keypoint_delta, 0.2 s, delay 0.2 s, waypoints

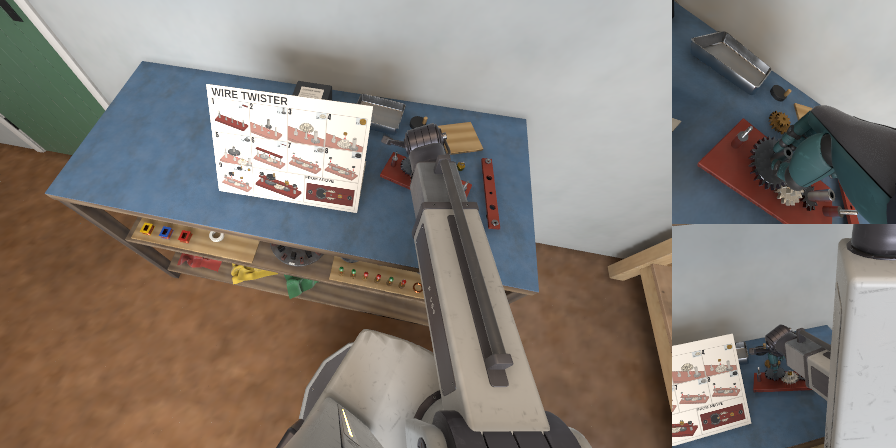R 231 749 586, 0 100 -1, 45 0 89, 7, tips 15 36 122, 24 57 122, 7 58 123, -8 28 64, -17 31 56. Base. Head 34 63. Camera 1663, 0 89 45, 100 0 0

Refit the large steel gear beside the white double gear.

R500503500503500506497500494t501518493i498492497m499491497r500500499l500500501 B500500500 E498499
